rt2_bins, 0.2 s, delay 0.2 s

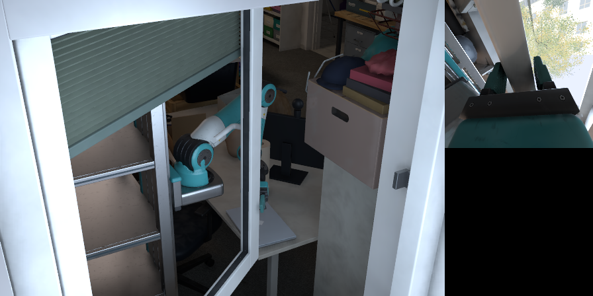R 388 -236 1149, -55 -81 -23, 81 -58 8, 51. Camera -396 -1608 2189, 39 80 -46, 90 -45 -2

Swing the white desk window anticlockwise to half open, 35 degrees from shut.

0 128 128 128 128 128 128 7
